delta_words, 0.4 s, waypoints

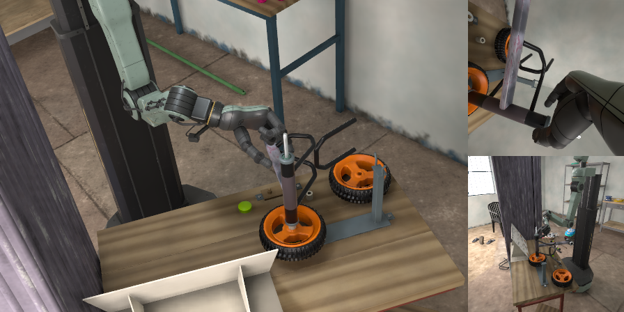R -7 952 1082, 56 47 -68, 77 1 64, 32, tips 19 21 149, 20 91 150, 8 52 89, -14 49 80. Base. Camera 1959, -8 66 75, 99 12 0

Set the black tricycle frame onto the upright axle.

R right 16 down 11 near 20 tipaway 0 open 1t500499500i500500500m500500500r500500500 B500500500
